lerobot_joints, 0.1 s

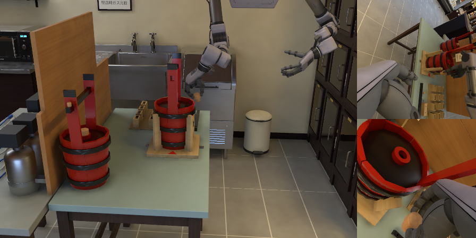R joints 17 -9 74 -35 -102 80, 449 -275 222, -26 18 -95, 5 -98 -20, 25, tips 15 25 124, 22 65 125, 5 65 125, -12 43 56, -28 40 51. L joints -28 40 128 90 -60 55, 278 163 362, -29 -95 -8, -72 17 67, 96, tips 15 12 123, 26 -105 124, 5 -106 125, -16 -106 122, -40 -102 103. Torso joints 784. Base. Camera 2235 -170 795, -93 -10 -37, -11 99 0
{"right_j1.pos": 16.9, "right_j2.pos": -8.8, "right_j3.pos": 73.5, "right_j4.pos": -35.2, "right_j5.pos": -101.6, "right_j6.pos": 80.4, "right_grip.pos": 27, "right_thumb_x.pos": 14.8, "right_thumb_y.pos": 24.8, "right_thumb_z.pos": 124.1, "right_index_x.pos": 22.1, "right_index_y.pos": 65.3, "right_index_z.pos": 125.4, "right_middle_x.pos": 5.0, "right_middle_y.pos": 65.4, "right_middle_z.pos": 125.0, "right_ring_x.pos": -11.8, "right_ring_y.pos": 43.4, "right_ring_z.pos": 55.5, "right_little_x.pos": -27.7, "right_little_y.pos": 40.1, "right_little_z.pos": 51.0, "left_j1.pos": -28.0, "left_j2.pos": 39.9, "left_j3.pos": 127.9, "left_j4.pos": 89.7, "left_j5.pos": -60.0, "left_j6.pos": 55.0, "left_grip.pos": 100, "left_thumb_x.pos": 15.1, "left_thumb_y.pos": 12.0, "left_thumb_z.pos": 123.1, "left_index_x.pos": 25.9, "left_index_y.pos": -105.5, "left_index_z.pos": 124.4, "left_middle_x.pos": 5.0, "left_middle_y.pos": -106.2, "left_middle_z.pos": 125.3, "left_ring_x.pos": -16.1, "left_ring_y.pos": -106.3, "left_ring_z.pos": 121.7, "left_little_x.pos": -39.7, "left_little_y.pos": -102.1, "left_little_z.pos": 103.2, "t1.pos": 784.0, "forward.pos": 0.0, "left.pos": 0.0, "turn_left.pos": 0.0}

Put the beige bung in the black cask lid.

{"right_j1.pos": 22.0, "right_j2.pos": -10.4, "right_j3.pos": 69.1, "right_j4.pos": -40.8, "right_j5.pos": -99.9, "right_j6.pos": 85.5, "right_grip.pos": 11, "right_thumb_x.pos": 17.7, "right_thumb_y.pos": 50.4, "right_thumb_z.pos": 116.1, "right_index_x.pos": 21.1, "right_index_y.pos": 51.4, "right_index_z.pos": 120.6, "right_middle_x.pos": 5.0, "right_middle_y.pos": 52.6, "right_middle_z.pos": 120.0, "right_ring_x.pos": -11.6, "right_ring_y.pos": 43.5, "right_ring_z.pos": 55.5, "right_little_x.pos": -27.3, "right_little_y.pos": 39.4, "right_little_z.pos": 51.4, "left_j1.pos": -27.9, "left_j2.pos": 39.9, "left_j3.pos": 127.9, "left_j4.pos": 89.7, "left_j5.pos": -60.1, "left_j6.pos": 55.0, "left_grip.pos": 100, "left_thumb_x.pos": 15.0, "left_thumb_y.pos": 12.0, "left_thumb_z.pos": 123.1, "left_index_x.pos": 25.9, "left_index_y.pos": -105.4, "left_index_z.pos": 124.4, "left_middle_x.pos": 5.0, "left_middle_y.pos": -106.2, "left_middle_z.pos": 125.3, "left_ring_x.pos": -16.1, "left_ring_y.pos": -106.3, "left_ring_z.pos": 121.7, "left_little_x.pos": -39.7, "left_little_y.pos": -102.0, "left_little_z.pos": 103.2, "t1.pos": 783.9, "forward.pos": 0.2, "left.pos": 0.0, "turn_left.pos": 0.0}
